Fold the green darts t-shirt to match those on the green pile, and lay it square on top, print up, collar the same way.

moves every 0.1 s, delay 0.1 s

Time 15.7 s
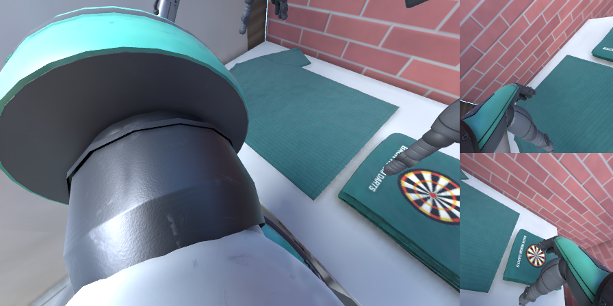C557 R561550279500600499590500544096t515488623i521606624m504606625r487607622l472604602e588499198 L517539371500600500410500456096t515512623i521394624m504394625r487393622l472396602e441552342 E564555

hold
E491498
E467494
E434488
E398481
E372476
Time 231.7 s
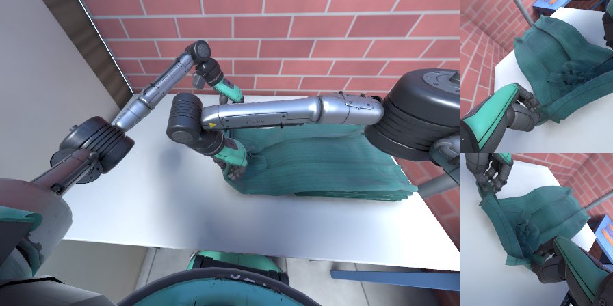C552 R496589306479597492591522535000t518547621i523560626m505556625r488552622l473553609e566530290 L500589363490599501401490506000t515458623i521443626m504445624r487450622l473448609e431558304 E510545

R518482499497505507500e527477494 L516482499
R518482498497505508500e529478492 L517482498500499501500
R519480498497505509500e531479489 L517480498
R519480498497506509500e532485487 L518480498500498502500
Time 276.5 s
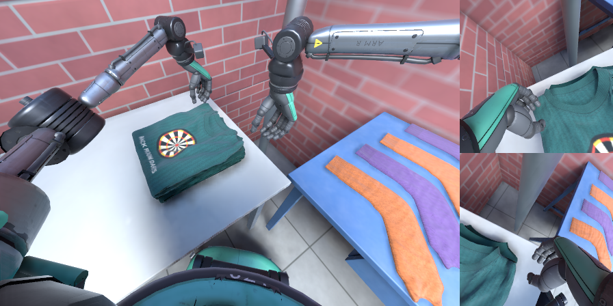C552 R520575329450584478576555534028t515525624i521569625m504568625r488569622l472571609e591510278 L470582378476594476432466435027t515474624i521432625m504432625r487431622l472430609e421544305 E510545

R498485490500497499500
R498485491501497499500
R499487491501497499500
R499489492
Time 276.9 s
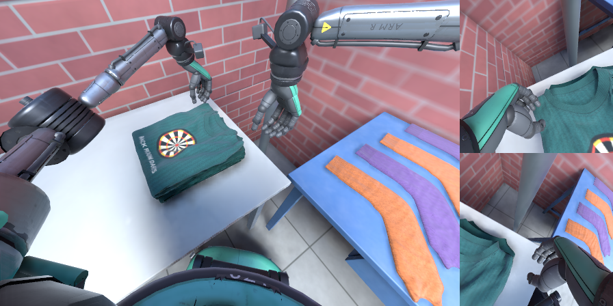C552 R519569326452585477576553537028t515525624i521569625m504568625r488569622l472571609e592507276 L470582378476594476432466435027t515474624i521432625m504432625r487431622l472430609e421544305 E510545

R499493495
R500497498500499500500
hold
hold
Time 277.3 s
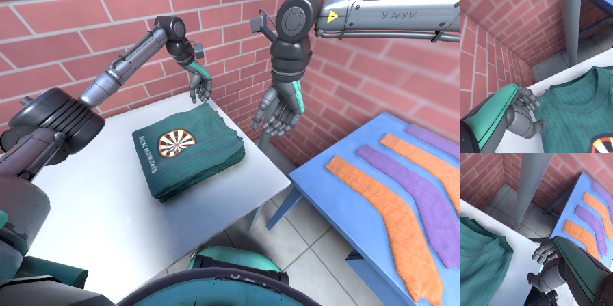C552 R519567324453585476576553539028t515525624i521569625m504568625r488569622l472571609e593506276 L470582378476594476432466435027t515474624i521432625m504432625r487431622l472430609e421544305 E510545

hold
L500498497501500499500
L500496495502501498500t500502500i500498500m500498500r500498500l500498500
L500494493503502497500
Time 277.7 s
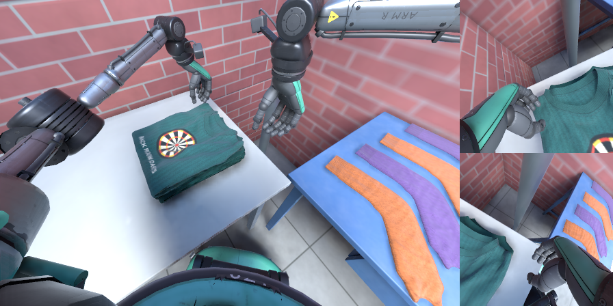C552 R519567324453585476576553539028t515525624i521569625m504568625r488569622l472571609e593506276 L470581378477595478432468434028t515475624i521431625m504431625r487431622l472429609e420545305 E510545

L500493492503503496500t500502500l500498500
L500493490503503496500t500503500i500497500m500497500r500498500l500497500
L500493489504503496500i500498500m500498500
L500493487504503495500t500504500i500496500m500496500r500496500l500496500
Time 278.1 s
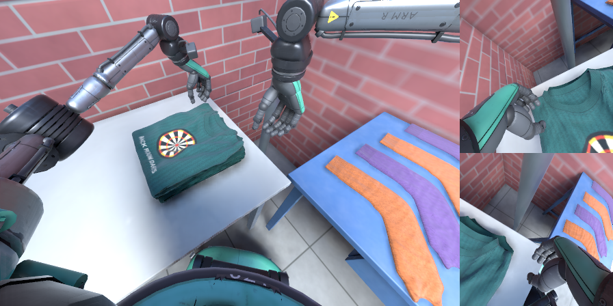C552 R519567324453585476576553539028t515525624i521569625m504568625r488569622l472571609e593506276 L470579374481597483428475436034t515478624i521428625m504428625r487428622l472426609e414546302 E510545

L499493486505503494500t500502500i500498500m500498500r500498500l500498500
L499492484505504494500t500504500i500496500m500496500r500496500l500496500
L500493482505504494500t501502500i500499500m500498500r500498500l500498500
L500494479504504494500t501505500i500496500m500496500r500496500l500496500
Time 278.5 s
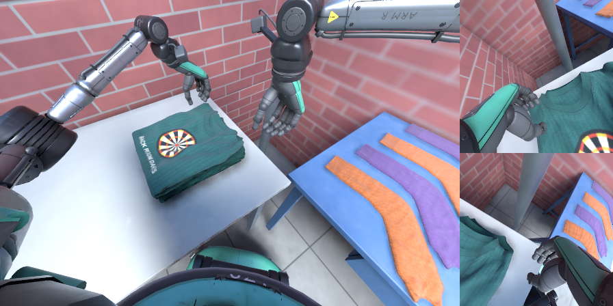C552 R519567324453585476575553539028t515525624i521569625m504568625r488569622l472571609e593506276 L470576367489599492422487439042t515481624i521425625m504424626r487424622l472422609e406548297 E510545

L500496477505505493500t500502500i500498500m500499500r500498500l500499500
L499497476505506492500t500505500i500496500m500496500r500496500l500496500
L499499475505507491500t500502500i500498500m500498500r500498500l500498500
L499500473505506491500t500505500i500496500m500495500r500496500l500495500
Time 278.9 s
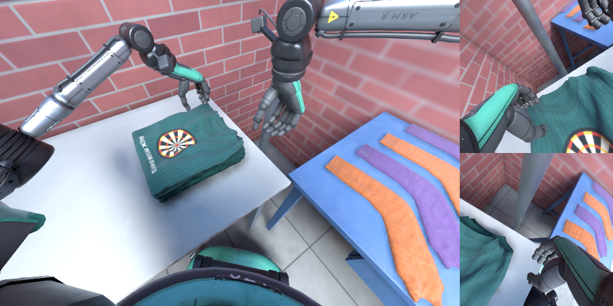C552 R519567324453585476575553539028t515525624i521569625m504568625r488569622l472571609e593506276 L470575359499600499417498444049t515485624i521421625m504421626r487420622l472418609e396550288 E510545

L499501473505506492500t500502500i500498500m500498500r501498500l500498500e475496474
L499501473504506493500t500505500i500496500m500496500r501496500l500496500
L500501474504506493500t500502500i500498500m500498500r500498500l500499500
L500501476503505493500t500505500i500495500m500496500r500495500l501496500
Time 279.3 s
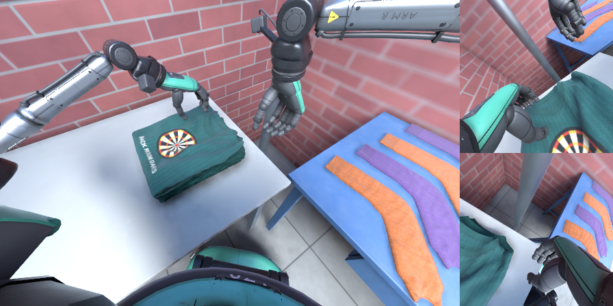C552 R519567324453585476575553539028t515525624i521569625m504568625r488569622l472571609e593507276 L471575349509599505413511451057t515490625i521417626m504417626r488417622l472414609e387548278 E510545

L500502478503505494500t500502500i500498500m500498500r500498500l501498500
L499502481503504494500t500505500i500495500m500496500r500495500
L499502484502504495500t500503500i500497500l500498499
L500501491501502497500
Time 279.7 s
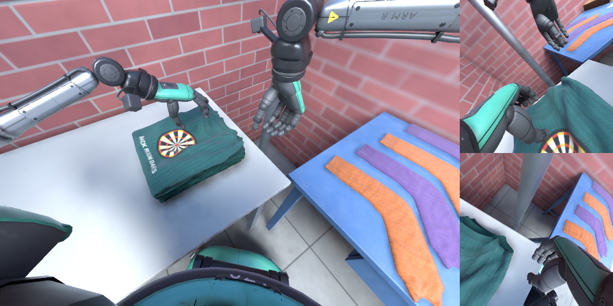C552 R519567324453585476575553539028t515525624i521569625m504568625r488569622l472571609e593507276 L471576341518598509412520457066t515494625i521412626m504413626r488412622l473413610e381544270 E510545

L500500497
hold
hold
hold
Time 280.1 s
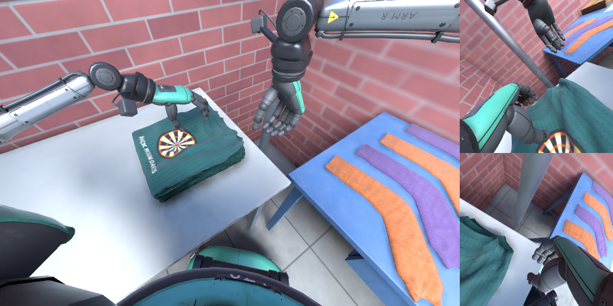C552 R519567324453585476576553539028t515525624i521569625m504568625r488569622l472571609e593506276 L471576340519598509412521458067t515494625i521412626m504412626r488411622l473413610e380544269 E510545

Li500499500
Lt516493501i500490498m500495500
Lt544469494i502473493m500483500r499490499l498496499
Lt555443477i504461484m500459494r498471494l495486495
Lt536427460i504463480m501450485r497461488l491475486
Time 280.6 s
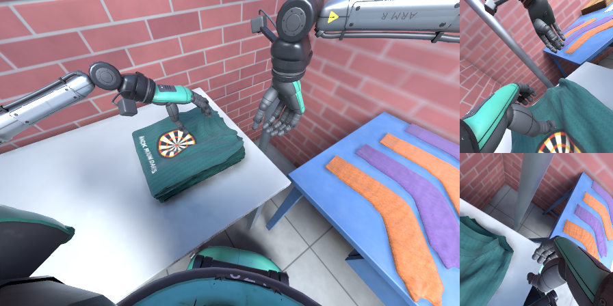C552 R519567324453585476576553539028t515525624i521569625m504568625r488569622l472571609e593506276 L471576340519598509412521458063t559466619i523385618m504391626r487398621l471408608e380544269 E510545

Lt498431456i503475482m501461482r496459478l490473481
Lt484457470i502487488r497473482l491476479
Lt485481487i501492492m500490491r498487489l495487487
Lt492493495m500493493r499496496
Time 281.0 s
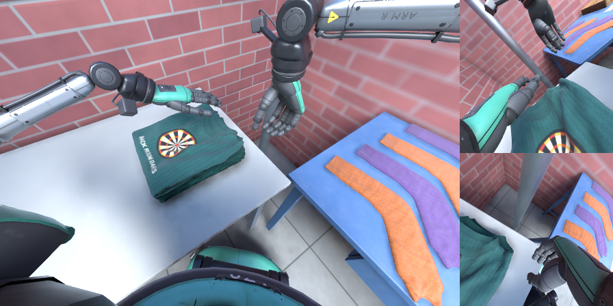C552 R519567324453585476576553539028t515525624i521569625m504568625r488569622l472571609e593506276 L471576340519598509412521458029t560399575i526359599m504352607r483356599l461379588e380544269 E510545

L500500499r500499498l499497497
L500504495501501499500t497498499
L499507491501501497500t498500501
L497511487502502496500l500499498
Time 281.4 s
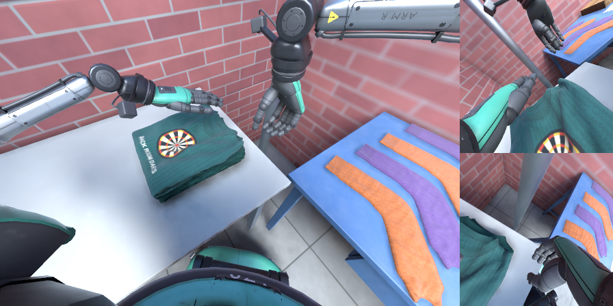C552 R519567324453585476576553539028t515525624i521569625m504568625r488569622l472571609e593506276 L471578339520597509412522459029t556396574i527356597m504347602r483355597l460377585e379542267 E510545

L496513485502502495500l500500499
L496516483503503495500l500501500
L497517482502503494500
L497517482503503494500
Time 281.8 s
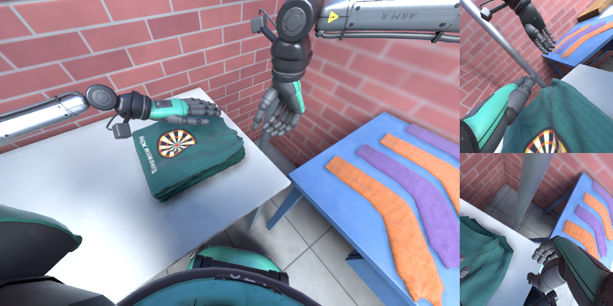C552 R519567324453585476576553539028t515525624i521569625m504568625r488569622l472571609e593507276 L469584331529595512412531463030t555396575i527356597m504347602r483355597l460378585e376536261 E510545

L496517483503503493500
L496518484503502494500
L496518485502502495500
L497516487501502496500
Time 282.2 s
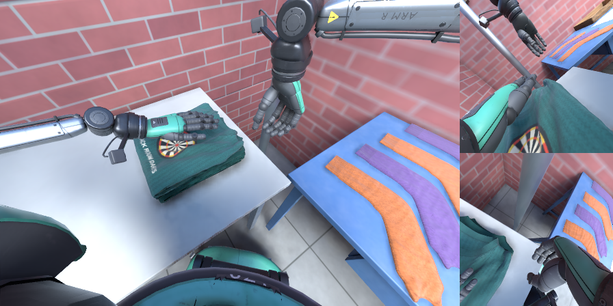C552 R519567324453585476576553539028t515525624i521569625m504568625r488569622l472571609e593507276 L468590326536592514414539467030t555396575i527356597m504347602r483355597l460378585e374529257 E510545

L497515490501502496500
L498514492501501497500
L499512493501501497500
L499510494501501497500
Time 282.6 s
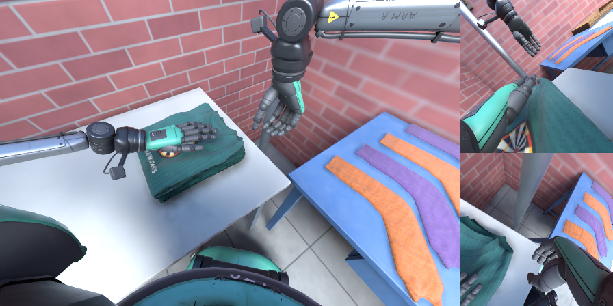C552 R519567324453585476576553539028t515525624i521569625m504568625r488569622l472571609e593506276 L468596322541590515416544469030t555396575i527356597m504347602r483355597l460378585e374528256 E510545

L499509495501501498500
L499508496501501498500
L499507497
L499504498501501499500
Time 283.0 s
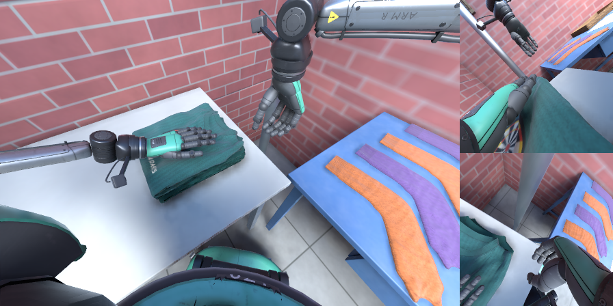C552 R519567324453585476576553539028t515525624i521569625m504568625r488569622l472571609e593506276 L467599321544588516417547471030t555396575i527356597m504347602r483355597l460378585e374529256 E510545

hold
hold
hold
L500501500
L500503500
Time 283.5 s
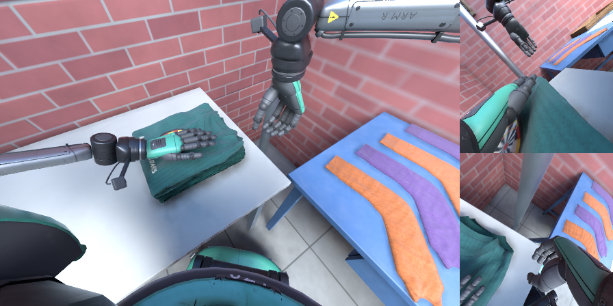C552 R519567324453585476576553539028t515525624i521569625m504568625r488569622l472571609e593506276 L467600321544588516417547471030t555396575i527356597m504347602r483355597l460378585e374529256 E510545

L500505500
L500506500
L501506500
L501506499
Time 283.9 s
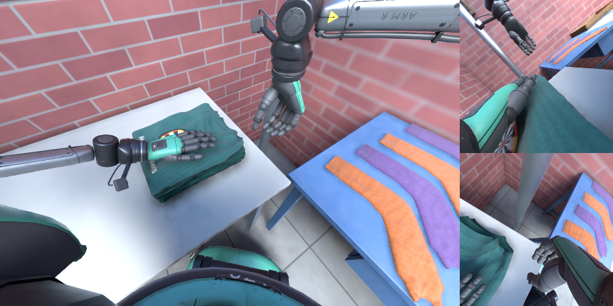C552 R519567324453585476576553539028t515525624i521569625m504568625r488569622l472571609e593506276 L467602321544588516417547471030t555396575i527356597m504347602r483355597l460378585e374531256 E510545

L500506500
L499506500
L500506500
L500506499
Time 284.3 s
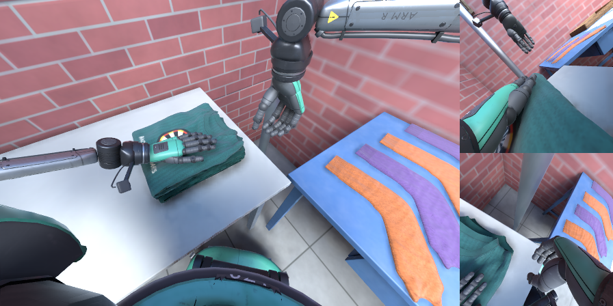C552 R519567324453585476576553539028t515525624i521569625m504568625r488569622l472571609e593506276 L467605321544588516417547471030t555396575i527356597m504347602r483355597l460378585e374533257 E510545

L500506500499500500500
L500506500
L500506500
L500506499
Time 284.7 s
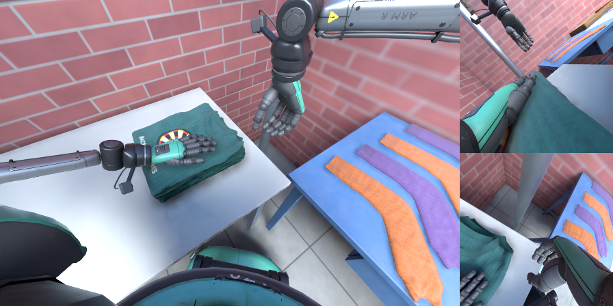C552 R519567324453585476576553539028t515525624i521569625m504568625r488569622l472571609e593506276 L467607321544588515417547471030t555396575i527356597m504347602r483355597l460378585e374534257 E510545

L500506500
L500506500
L500505500
L500505500
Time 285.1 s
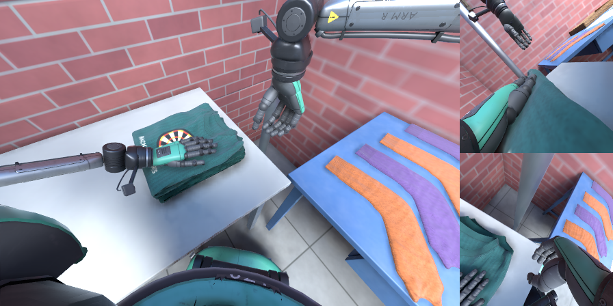C552 R519567324453585476576553539028t515525624i521569625m504568625r488569622l472571609e593506276 L468610320544588515417547471030t555396575i527356597m504347602r483355597l460378585e375536257 E510545

L500506500
L500506500t501499500
L500506500
L500506500
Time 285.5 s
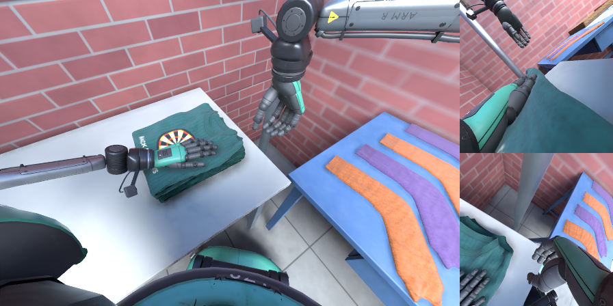C552 R519567324453585476576553539028t515525624i521569625m504568625r488569622l472571609e593506276 L467612321544588515417547471030t557396574i527356597m504347602r483355597l460378585e375538258 E510545

L500507500
L500507500t499499500
L500507500t498499500
L500505500t499500500
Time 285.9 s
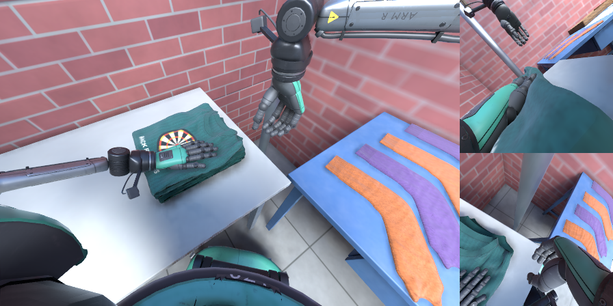C552 R519567324453585476576553539028t515525624i521569625m504568625r488569622l472571609e593506276 L467614321544588515417547471029t556396574i527356597m504347602r483355597l460378585e375540258 E510545

hold
hold
hold
Lt501500501r499500501
hold
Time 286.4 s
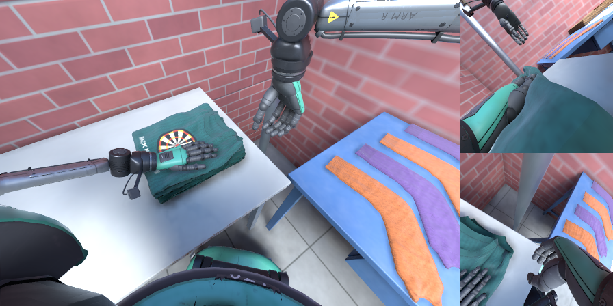C552 R519567324453585476576553539028t515525624i521569625m504568625r488569622l472571609e593507276 L467615321544588515417547471029t555396574i527356597m504347602r483354597l460378585e375540258 E510545

hold
Li500501500r500500499
hold
Lr500499498
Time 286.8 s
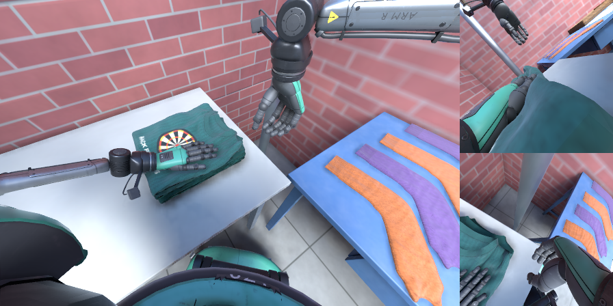C552 R519567324453585476576553539028t515525624i521569625m504568625r488569622l472571609e593506276 L467615321544588515417547471029t556396574i527357597m504347602r482356599l460378585e375540258 E510545

Li500499500r500499498
Lr500498497
Lr499497496
Lr499497495
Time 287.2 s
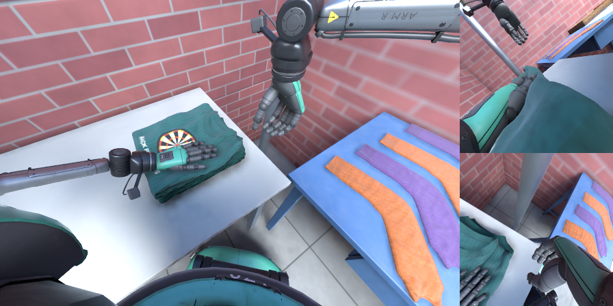C552 R519567324453585476576553539028t515525624i521569625m504568625r488569622l472571609e593506276 L467615321544588515417547471030t556396574i527356596m504347602r482356599l460378585e375540258 E510545

Lr499497494
Lr500498495
L500498499r500497494
L501494499r500497494
L501491500r500500501
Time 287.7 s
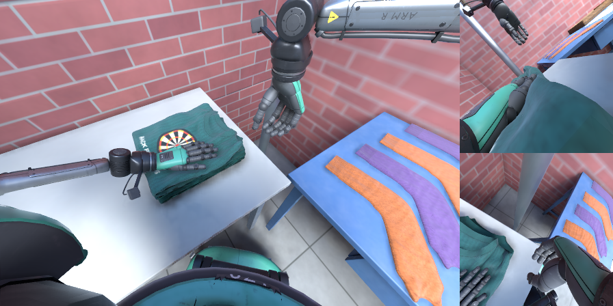C552 R519567324453585476576553539028t515525624i521569625m504568625r488569622l472571609e593506276 L467614320544588515417547471030t556396574i527356597m504347602r482354594l460378585e375539258 E510545

L501489500r500501503
L501488500r500503504
L501487500r500502503
L500485500
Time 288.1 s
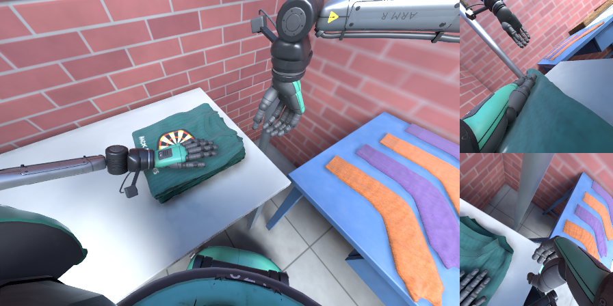C552 R519567324453585476576553539028t515525624i521569625m504568625r488569622l472571609e593506276 L468610320544588515417547471030t556396575i527356597m504347602r482355596l460378585e375536258 E510545

L500484500
L499483501
L498482502
L496480503500499501500
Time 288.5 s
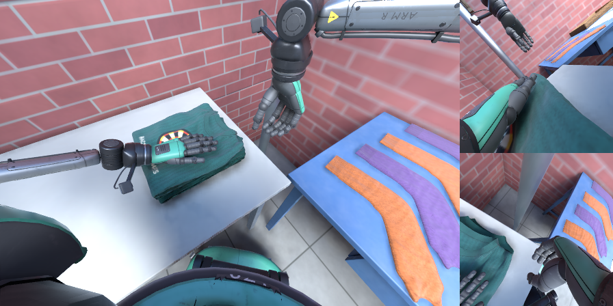C552 R519567324453585476576553539028t515525624i521569625m504568625r488569622l472571609e593506276 L468604321544588515417547471030t556396575i527356597m504347602r482355598l460378585e374532256 E510545

L495480504500498502500
L492479505500498502500
L490478507499498502500
L488479509499498502500
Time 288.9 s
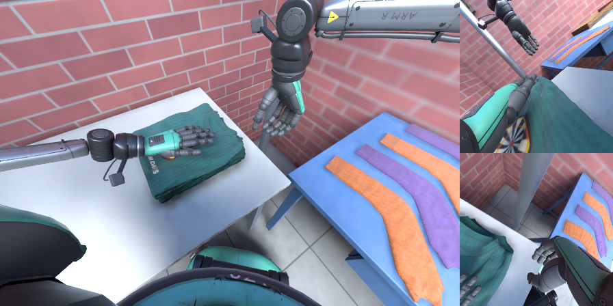C552 R519567324453585476576553539028t515525624i521569625m504568625r488569622l472571609e593506276 L465596323542589516416545469030t556396575i527356597m504347602r482355598l460378585e374525254 E510545

L486480510499498502500
L483481511499498503500e499489492
L481481512499498503500
L480484514499497503500
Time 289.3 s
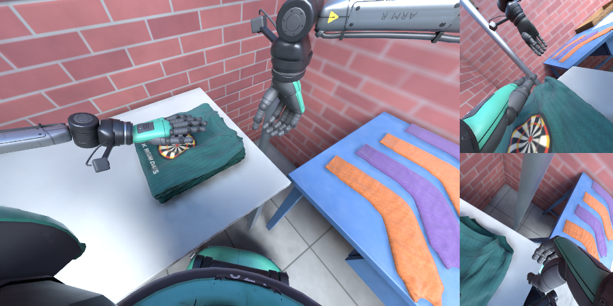C552 R519567324453585476576553539028t515525624i521569625m504568625r488569622l472571609e593506276 L459588327538591516415541466030t556396575i527356597m504347602r482355598l460378585e373520252 E510545

L478486515498496503500
L477488516498495503500
L477489515498495503500e500497496
L478491515499495503500
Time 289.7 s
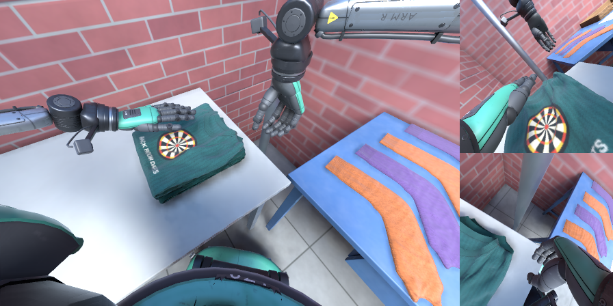C552 R519567324453585476576553539028t515525624i521569625m504568625r488569622l472571609e593507276 L450583333533593516416537460030t556396575i527356597m504347602r482355598l460378585e374517250 E510545

L478492514499496503500
L479493514499496503500
L481494513499497502500
L483494512499497502500
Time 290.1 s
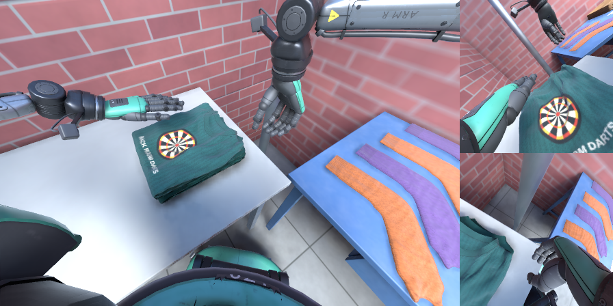C552 R519567324453585476576553539028t515525624i521569625m504568625r488569622l472571609e593506276 L441580339529594516417533455030t556396575i527356597m504347602r482355598l460378585e374517250 E510545

L485495510499497502500
L491497506
hold
L500500500
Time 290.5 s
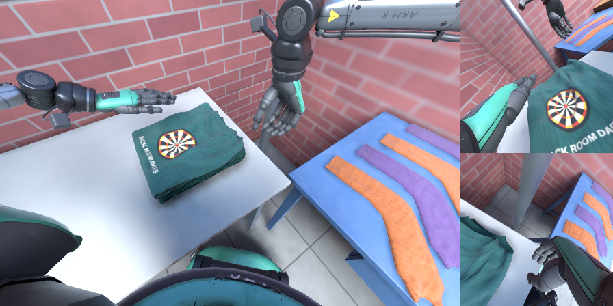C552 R519567324453585476576553539028t515525624i521569625m504568625r488569622l472571609e593506276 L436578342526595516418531452030t556396575i527356597m504347602r482355598l460378585e374517250 E510545

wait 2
R500499499t500497500i500503500m500503500r500503500l500503500 L496498497
R501498497500499499500i500502500 L492495494499500501500
R503496495500498499500t500495500i500505500m500505500r500505500l500505500 L488494491499499501500
R503496494501498499500t500498500i500502500m500502500r500502500l500502500 L487494490499499502500
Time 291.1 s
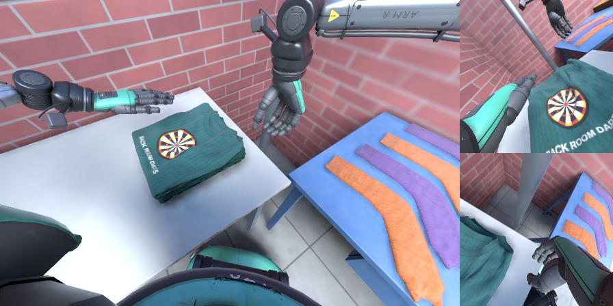C552 R519566323454585476576552540033t515523624i521571625m504571625r488572622l472573609e593506275 L434577341526595515418530452030t556396575i527356597m504347602r482355598l460378585e374514248 E510545

R503497494501498499500t500495500i500505500m500505500r500505500l500505500 L485493489499499502500e500491485
R503497493501498499500t500498500i500502500m500502500r500502500l500502500 L484492488499499502500e500494484
R504496493500498499500t501494500i500506500m500506500r500506500l500506500 L483492487499498502500e500495482
R504495492500497499500t501498500i500502500m500502500r500501500l500502500 L482493486498499502500e500495482
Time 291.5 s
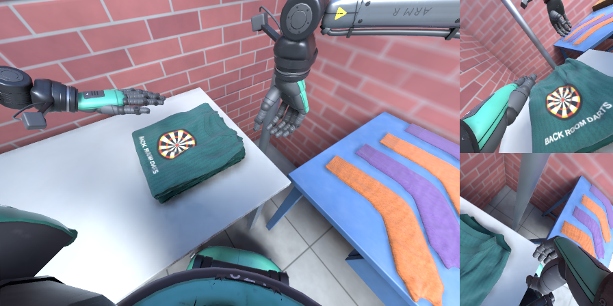C552 R521565321455586476575551542042t514519624i521575625m504575625r488576622l472578609e595505274 L428575336523596515418527450030t556396575i527356597m504347602r482355598l460378585e374511242 E510545

R504495492500497498500t500493500i500506500m500506500r500506500l500506500 L481492485498499502500e500497480
R504496492501497498500t500498500i500501500m500501500r500502500l500501500 L479492484498499502500e501497480
R505496492501497499500t500493500i500506500m500506500r500507500l500506500 L479492483498498503500e502497478
R505495491501497499500t500498500i500502500m500502500r500502500l500501500 L478492482498498503500e502498478
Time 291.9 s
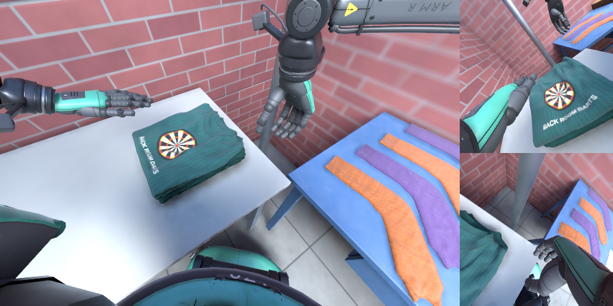C552 R523564318458587475574549546052t515514624i521580625m504580626r487581622l472583610e597504272 L420572330520597513418524448030t556396575i527356597m504347602r482355598l460378585e374510233 E510545

R505495490501497498500t500493500i500507500m500507500r500506500l500506499 L478492481498498503500
R504495491501496498500t500498500i500502500m500502500r500501500l500501500 L477492481498498502500
R504496491501496499500t500493500i500506500m500506500r500506500l501504500 L477494480498498502500e505496479
R504495491501496499500t500498500i500502500m500502500r500502500 L477494480498498503500e505500478
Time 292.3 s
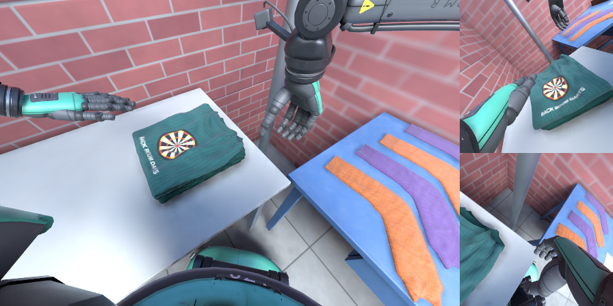C552 R525562314461588474573547550063t515508624i521586625m504586626r487586622l472588609e599503270 L411569323516598511419520445030t556396575i527356597m504347602r482355598l460378585e376508225 E510545

R505495491501497498500t500493500i500507500m500507500r500507500l501505499e503494494 L478495479497498503500
R505495491501497498500t500497500i500502500m500503500r500503500l500503499 L478495479497497503500
R504495491501497499500t500493500i500506500m500507500r500507499l499506498 L479496479498497502500e506499480
R503497491500496499500t500497500i500503500m500503500r500503499l499504498 L480496479498498502500e505507479
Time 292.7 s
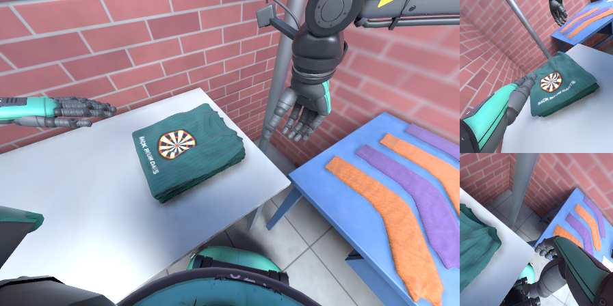C552 R527560311464590474572544554074t515502625i521591626m504591626r487592622l473591608e601502267 L401567315512599509420515441030t556396575i527356597m504347602r482355598l460378585e378508216 E510545

R503496492501496499500t500494500i500507500m500506500r500506500l499507497 L480497479498498502500e506506481
R503496492501497499500t500497500i500504500m500503500r500503500l500504498 L480498480498498503500e506505483
R504496493501497499500t500494500i500505500m500506500r500506500l500507497 L482498482498498502500e505507484
R503496493500497499500t500497500m500504500r500504500l500504498 L484497483498498502500e504510485
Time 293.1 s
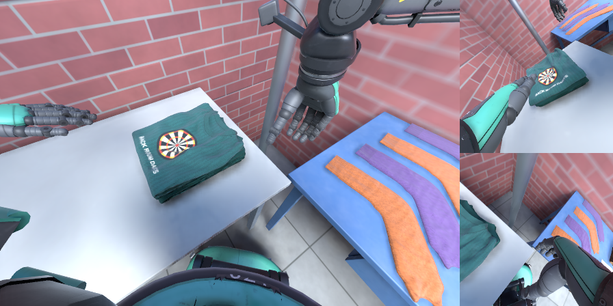C552 R528559307467590473570543558087t515496625i521598626m504597626r487598622l473596607e603501265 L393566307509599507422511439030t556396575i527356597m504347602r482355598l460378585e380510208 E510545

R503497493500498499500t500495499i500505499m500506499r500506500l499506497 L485498484498498502500e504507487
R502497494501498499500 L486499485498498502500
R502498495501498499500t501495499i500505499m501505500r500505500l499505497 L487499487
R502499496 L490499489499499501500
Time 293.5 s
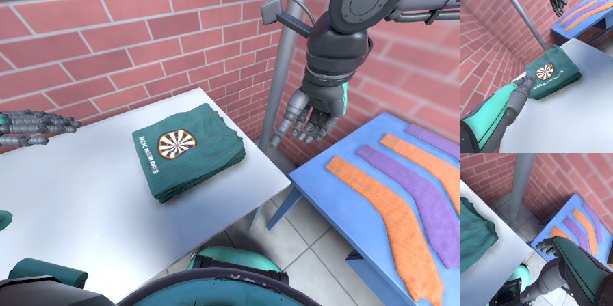C552 R529558304469591473568541561096t515490624i522604625m504604625r487605622l472601604e604500264 L387565300506600505423508436030t556396575i527356597m504347602r482355598l460378585e382512204 E510545

R502499498500499499500m500502500l500503498 L494499493
R501499499
hold
hold
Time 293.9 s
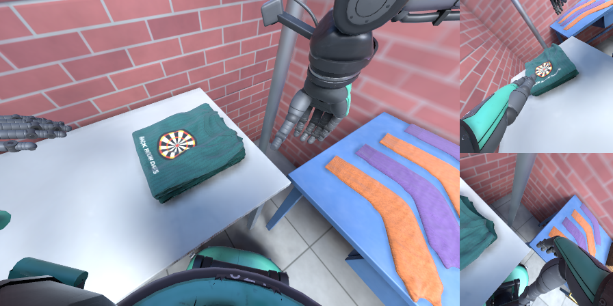C552 R530558304470591473568540561096t516488623i522606624m504606625r487607622l473601604e604500263 L385565298506600505424507436030t556396575i527356597m504347602r482355598l460378585e383512203 E510545

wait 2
Lt503502501i500502502
Lt518519511i498510510m500506506r501502502l500500501
Lt521547530i496521519m500517515r502511510l502502504
Lt500575543i495529521m500534520r503519516l506509510
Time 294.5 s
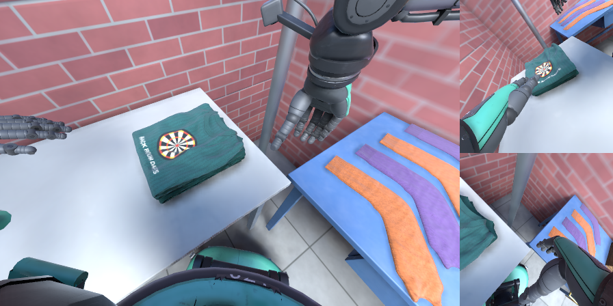C552 R530558304470591473568540561096t516488623i522606624m504606625r487607622l473601604e604500263 L385565298506600505424507436039t573415586i525366607m504354609r483359602l460378586e383512203 E510545

Lt456589539i497527517m500534516r504526518l509514514
Lt441571521m500525508r503518511l509514512
Lt460541503m500514502r502519508l506510507
Lt484518496l503505503
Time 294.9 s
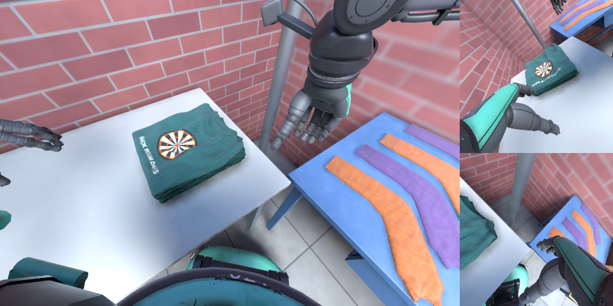C552 R530558304470591473568540561096t516488623i522606624m504606625r487607622l473601604e604500263 L385565298506600505424507436096t523506625i522393624m505390625r487386620l471395601e383512203 E510545

Lt492506498
Lr500502500
hold
hold
